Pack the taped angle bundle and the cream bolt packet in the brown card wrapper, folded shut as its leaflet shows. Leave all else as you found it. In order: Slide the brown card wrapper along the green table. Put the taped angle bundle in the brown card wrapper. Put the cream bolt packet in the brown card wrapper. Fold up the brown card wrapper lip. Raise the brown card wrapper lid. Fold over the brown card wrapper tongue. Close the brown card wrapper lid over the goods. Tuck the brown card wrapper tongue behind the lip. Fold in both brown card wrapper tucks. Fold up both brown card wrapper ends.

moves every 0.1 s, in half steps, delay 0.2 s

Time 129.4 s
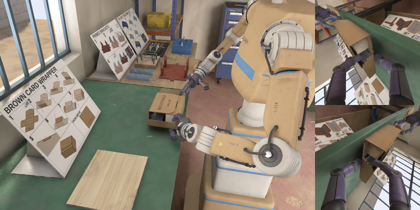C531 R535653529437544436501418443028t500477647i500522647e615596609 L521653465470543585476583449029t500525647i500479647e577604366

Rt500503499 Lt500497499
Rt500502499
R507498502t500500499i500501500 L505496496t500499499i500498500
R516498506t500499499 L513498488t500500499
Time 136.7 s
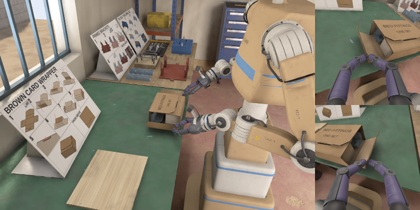C531 R540652534419555480490520597001t500490646i500508647e635612590 L524652459434554552549479585001t500509647i500492648e611614382

Rt500529480i500457466 Lt500468476i500547460
Rt500531478i500456463 Lt500469477i500545462
R502496499t500531478 Lt500469478i500545463
hold
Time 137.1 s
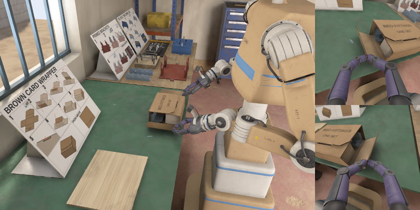C531 R539653534419555480490520597000t500492645i500506646e635612590 L524652460434555551548479585000t500507645i500493646e611614382

R502496499502498501500 L504498499498502501500
R501496496511492503500 L504496501490508507500
R502494493522486504500 L504494505481514514500
R502492491527482507500 L505492509478518517500
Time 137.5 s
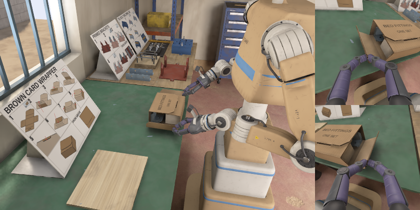C531 R539652534419555481489518598000t500492645i500506646e635612589 L524652459434555551549480585000t500507645i500493646e611615383

R501492489529480508500 L505492509476520519500
R501492487531480508500 L505492511474520520500
R501492487531480508500e491508490 L505492511474522520500
R501492487531478508500 L505492511474522518500
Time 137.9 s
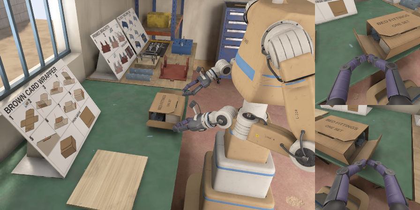C531 R539651532418555483477497597000t500491646i500506646e635614587 L524651461433555549560502580000t500508646i500493646e612615385

R501492487533476507500 L505492511472522518500t500466476
R501492487531476508500 L505492511474524520500
R501490487531476508500t500534476i500457465 L505492511474524520500
R501490487533476507500 L505492511472524518500
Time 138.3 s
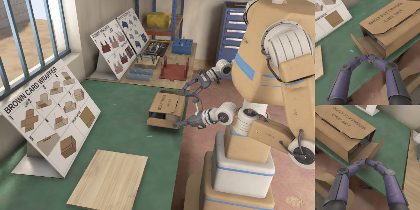C531 R539650530418556485465474590000t500490646i500506646e634616583 L524650463431556547568526569000t500509647i500493646e614616388

R501492487533476505500 L505492511472526518500
R501492487531474506500 L507492510474526518500
R501490487531474506500 L507492509474526518500t500463474i500544464
R502494491533474505500 L506496507473526516500
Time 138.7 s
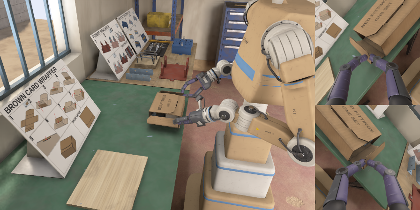C531 R538649529418556488457455578001t500488647i500506646e634618577 L525649465430556545571545554001t500511647i500493646e615617392

R504502493533474505500 L506500507471526517500
R504504493532476503500t500537475i500458466 L506504505471524517500
R505506494530476502500 L505506503473524516500
R505506494530476502500 L503508503473524514500
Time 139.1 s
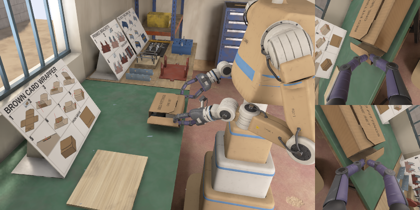C531 R538649527417555490449434555001t500488647i500506646e634620574 L525649466429555544569566529001t500511647i500493646e616618394

R503506495527478501500 L503506503476520511500
R503504495516484498500 L503502503485514504500i500544466
hold
hold
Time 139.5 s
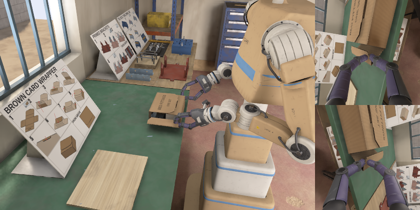C531 R538651526417555491446423533001t500488647i500506646e633620572 L526651467428554543563577509001t500511647i500494646e616618395

hold
Ri500458468
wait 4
L503500503
hold
Lt500463473i500543467
L501500504
hold
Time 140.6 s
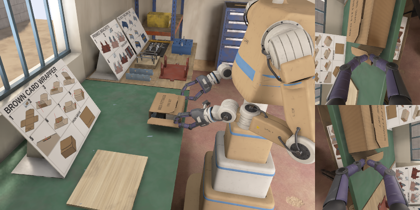C531 R538651526417555491446422532001t500488647i500506646e633620573 L526651467428554543563577508001t500511647i500493646e616618396

hold
R508500500504492491500t500530482i500467479 L508502500494508493500t500470482i500535478
R513502501508488485500t500511495i500488494 L514504498487510491500t500489495i500513494
R513502502506490484500t500499500i500501500 L513502494488508489500t500501500i500499500
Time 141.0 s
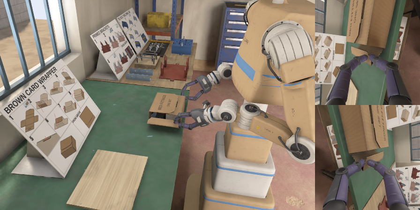C531 R538651526417555491446422532001t500488647i500506646e633620573 L526651467428554543563577508001t500511647i500493646e616618396

R510502505502494487500 L507500494492504488500
R507502509501498489500t500498499i500502500 L504502491495502489500t500502499i500497500
R507504509t500500499 L504504491t500500499i500499500e485500484
R506504507501500496500t500493499i500508500 L504504491499502496500t500506499i500493500e488498481
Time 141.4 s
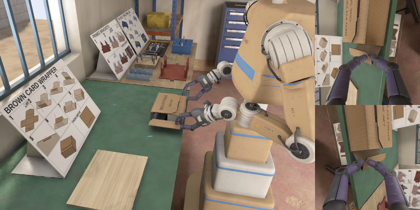C531 R540652526421561490439425527005t500486647i500507646e633620573 L528652466432560541566575501004t500513648i500492646e616618397

R506502507501498498500t500490499i500512500 L504502493498502499500t500510499i500488500e494498485
R506502507509490502500t500489499i500513500 L502502493493510506500t500511499i500487500e493496477
R504502505515482508500t500492499i500511500 L501502496489518513500t500508499i500489500
R502502506520478511500t500501500i500507500e491486542 L500504494487522518500t500500499
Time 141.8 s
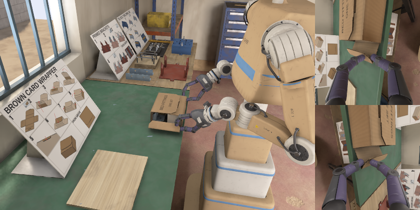C531 R541653528424564490436428526018t500481646i500515646e633619575 L528653464435564540569572498017t500518647i500485646e614618394

R502502506522474512500t500504500 L500502494485524519500t500497500
R500502506520474513500 L496502495487526518500i500499500
R499502504518474512500i500499501 L494500495487528518500i500501500
R495500506518472512500t500504499i500493499 L494500493487528518500i500503500
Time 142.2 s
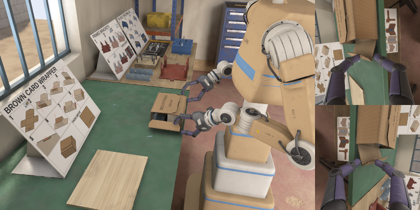C531 R542654530421560486439421505033t500476646i500526646e632616583 L528654463433560545558579481033t500524646i500474646e611616386

R496498507518472512500t500505499i500490498 L494498493488526518500i500504500
R496498507518472513500t500507498i500488497 L494500495488526518500t500491497i500512497
R497498505518472513500t500507498i500489497 L494500495488528518500t500484494i500522492
R495498506514472513500t500507498i500489497 L493498498492530517500t500487496i500517494
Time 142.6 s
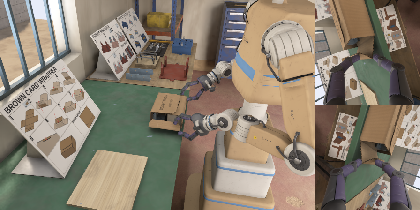C531 R541654531420556478448417481028t500479645i500524646e629611593 L527654462435555553540583463032t500522646i500474647e605613377

R493498506509468510500t500507498i500489497 L491496498494532514500t500493498i500510497
R491498505509466508500t500507498i500490497 L491498498495534512500t500498500i500503500
R491498505509466510500t500508498i500490497 L491498498497534511500t500499501i500501502
R493498504507468510500t500506499i500493499 L491500498497532511500i500499502
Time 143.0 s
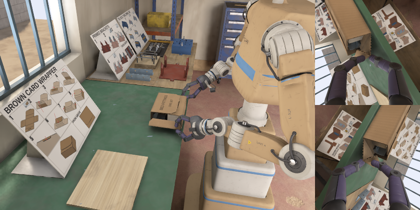C531 R540654532421551467462416462013t500485644i500515644e625605601 L525654461441551563520584450007t500511643i500487642e596609369

R493498504507466510500t500502500i500499501 L489500499498534513500i500498502
R493498504505466511500t500500501i500502502 L490498501499534513500t500499501
R490498503505468511500t500492502i500506503 L490498501499532511500t500500501i500497502
R489496499505472509500t500491502i500508503 L491496505499528511500i500496502
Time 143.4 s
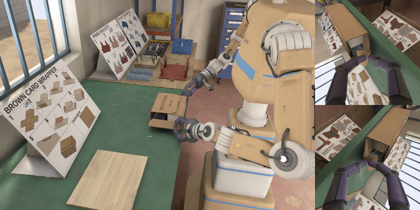C531 R538654533428548450480417449001t500491643i500508642e620597609 L523654461454548575498584446005t500511644i500489643e586604364

R490494495502478508500i500508503 L493492510501522510500t500501501i500496503
R492494488502486508500t500493502i500512504 L496492516502514508500
R493492483502492506500i500512504 L499492519502508506500i500497502
R494494481501496504500t500497501i500511504 L502494520
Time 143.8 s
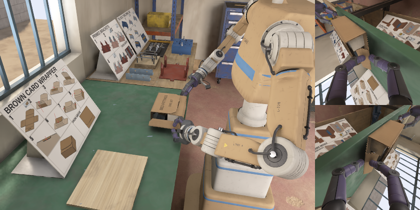C531 R537654533435546439495417444011t500484645i500511643e616594612 L522654461466545582482583447006t500511645i500488644e578602363

R498496484501498502500i500507502 L503498518501502502500
R499498490 L504498513i500499501
R501498496
Ri500501500
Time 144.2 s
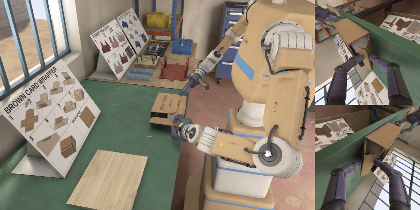C531 R535653530437544435501418443028t500479646i500524648e614595610 L522653465470543585476583449011t500512646i500484645e576603364

Ri500499500
hold
Ri500498500
Ri500498499
Ri500497499
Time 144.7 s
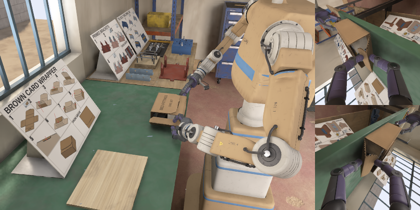C531 R535653529437544435501418443029t500479646i500524647e614595610 L522653465470543585476583449012t500512646i500483646e576603365

hold
Ri500498500
Rt500505500i500495500 Lt500501500
hold
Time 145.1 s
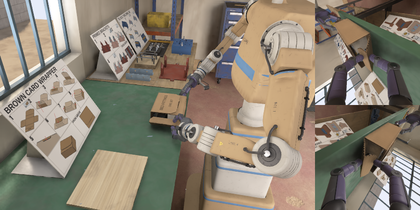C531 R535653529437544435501418443027t500478646i500522647e614595610 L522653465470543585476583449012t500512646i500483646e576603365

Rt500501500i500495500 Lt500503500
Rt500507497i500489496 Lt500504500
R502498499t500519491i500472487
Rt500529485i500460476 Li500501500
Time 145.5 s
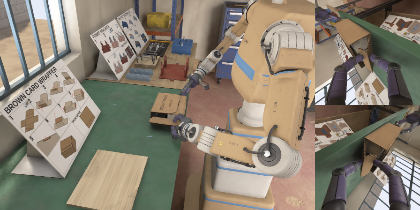C531 R535653529437544435501418443024t500480647i500521647e614595610 L522653465470543585476583449014t500513646i500483646e576603365

Rt500525488i500465481
Rt500525488i500463479 Lt500495499i500507498
Rt500526488i500461477 Lt500494498
R503492497494504495500t500526487i500460476 L506496507500496494500
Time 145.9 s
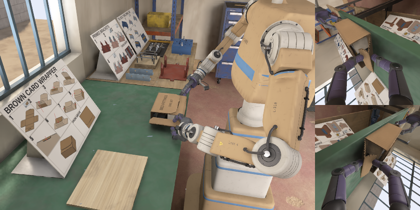C531 R535653529438544435501418443020t500482645i500519647e614596610 L522653465470543585476583449017t500517646i500483646e576603365

R505488490491506492500 L510492512503494489500i500507497
R506486484492504494500 L511492516504496493500t500495499i500507498
R505488480495502497500 L511492518501498496500t500495498i500508497
R503490480t500516493i500480490 L509492516t500495499i500507498
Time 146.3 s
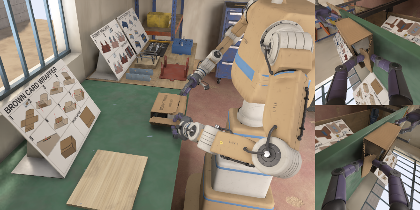C531 R535653529438544436498417445019t500483645i500519647e614596610 L522652467469544585481584450013t500515645i500485646e577604365

R503490482t500512496i500486494 L509492516
R504494486t500509498i500489496 L510494512t500498500i500505499
Rt500505499i500492497 Lt500500501i500503499
R505500494t500502500i500495498 Lt500501500i500502499
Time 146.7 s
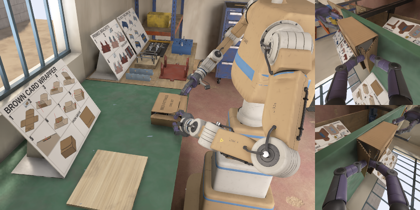C531 R535650525437544436496416446001t500490643i500508644e613597609 L524650470469544584483585450010t500513645i500486646e577605366

Rt500499500i500498498 Lt500501500i500502499
Rt500498500i500499499 Lt500501500i500501499
Rt500498501i500501500
Rt500498501i500502501 Li500501500
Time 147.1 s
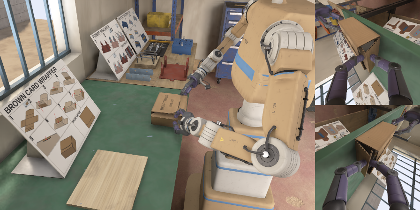C531 R535650525437544435496416447004t500490644i500511645e613597609 L524650470469544584483585450013t500514645i500485646e577605367

Rt500498501i500502501 Lt500498500i500504499
Rt500498501i500502501 Lt500497499i500507498
Rt500498501i500502501
Li500505498
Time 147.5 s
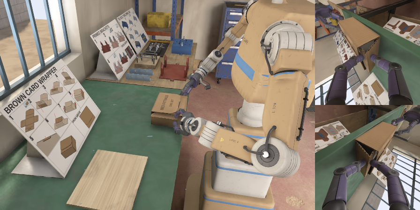C531 R535650525437544435496415447009t500487644i500513645e613597609 L524650470469544585483585450013t500514645i500484646e577605367

Ri500499500 Lt500499500i500503499
Ri500499500
R501498498497502497500 L504500501503498497500i500502500
R501496498491508490500i500499500 L502498501507494488500t500499500i500501500
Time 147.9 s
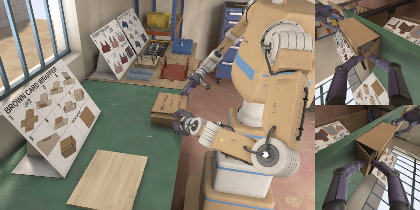C531 R535650525437544435496415447013t500485645i500515646e613597609 L524650470469544585483585450013t500514645i500485646e577605367

R500494500485512484500t500498500i500502500 L500494500508490479500t500502500i500498500
R498492501482514480500t500496500i500505500 L498492501509488474500t500504500i500496500
R498490501481514478500t500493500i500507500 L499492502511486472500t500507500i500494500
R498490501479514479500t500493500e495494504 L499490502511486472500t500508500
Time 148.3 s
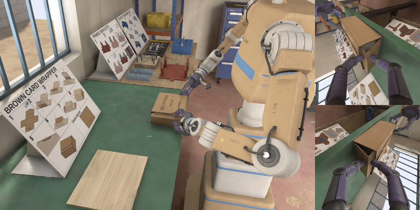C531 R535650524437544436488413453014t500484646i500515646e614597609 L524650470469543585492588453015t500515646i500484646e577605367

R501490502479514479500t500494500i500504501 L498490501511486472500t500507500
R501490502482514480500t500496500 L498490501509486474500t500506500i500498500
R499490498482514482500 L501490502508488477500
R498492494488510487500 L502492506506492484500
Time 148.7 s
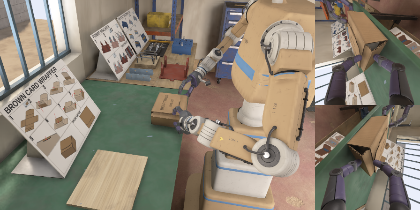C531 R535648525437544436469410469029t500476646i500522646e613596609 L523648471470543585516590460029t500524646i500478646e577606367

R499492490491504492500t500501500 L503494512504496491500t500499500
R501494487494502495500t500502500 L504494513503498495500t500498500
R500494485495502497500t500503500 L506494515503498495500t500497500
R499494484495502497500t500504500 L506494515503498495500t500496500
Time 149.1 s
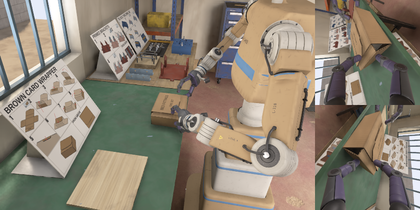C531 R534647524437544436458412480033t500473646i500523647e613597609 L523647472469544584531589465034t500528646i500478646e577606368

R500494485t500504500 L506494515503498497500t500496500
R501494489t500505500 Lt500495500
R500494494498500501500 Lt500494500
Rt500506499 Lt500494499
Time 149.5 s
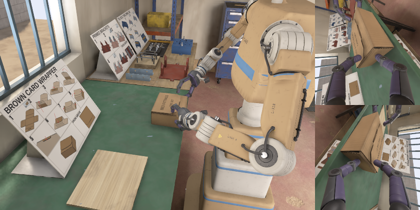C531 R533647522437544436455412483032t500473646i500523647e612598608 L523647474470544584534588466033t500527646i500478646e577607370

Lt500494499
Lt500494498
Rt500507498 Lt500494498
Rt500507498 L501494504t500493498
Rt500507498
R502494501t500497499i500510500 L501494498t500505500i500489501
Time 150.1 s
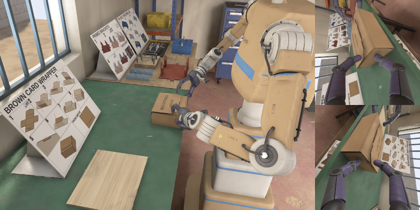C531 R533647522437544436455412483031t500475646i500523647e612598608 L523647474469544584535588466030t500524646i500478646e577608370

R508492514t500483500i500520500 L500492485t500519500i500479501
R515490529t500478500 L501490468t500522500i500481500
R526480538t500484500 L510482454t500515500
R535470544 L515470444
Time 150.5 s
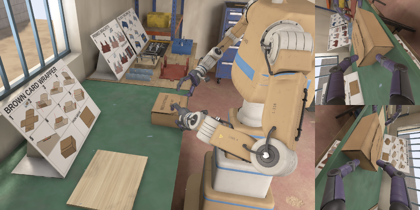C531 R534646524437544436455412484050t500467646i500534647e613597609 L523646472469544585534588467052t500534646i500465647e577607369

R546462545500500500500 L524462439
R550458544 L528458438
R547458541i500501500 L527456442
R542460538 L525460449
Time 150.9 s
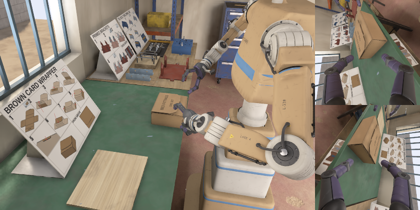C531 R543639534437544436455412483069t500457646i500542647e620586616 L527639459469544585535588467069t500543646i500457646e580597358

R533470528 L518470462e498432465
R522480519 L512480476
L507490488
hold
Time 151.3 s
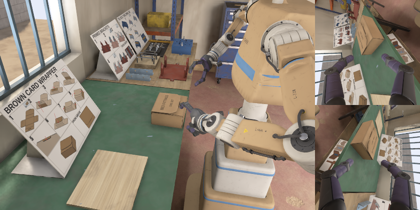C531 R551632541437544436455412483069t500456646i500543647e626572622 L531632449470544585535588467069t500543646i500457646e582580348

R502498499
hold
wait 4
L501496498
hold
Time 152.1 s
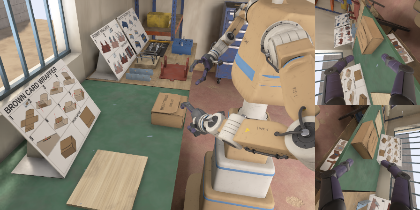C531 R552631542437544436455412484069t500456646i500543647e627569622 L532631448469543585534588467069t500543646i500457646e582577346

hold
hold
hold
hold
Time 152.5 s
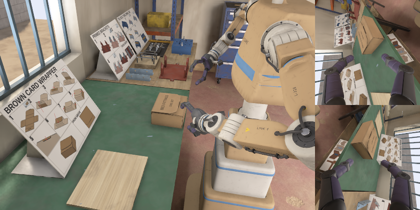C531 R552631542437544436455412484069t500456646i500543647e627569622 L532631448469543585534588467069t500543646i500457646e581577346

hold
hold
hold
hold
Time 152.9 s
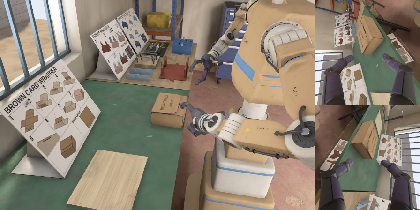C531 R552631542437544436455412484069t500456646i500543647e627569622 L532631448469543585534588467069t500543646i500457646e581577346

hold
hold
hold
hold
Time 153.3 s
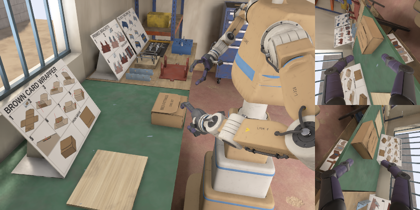C531 R552631542437544436455412484069t500456646i500543647e627569622 L532631448469543585534588467069t500543646i500457646e581577346

done
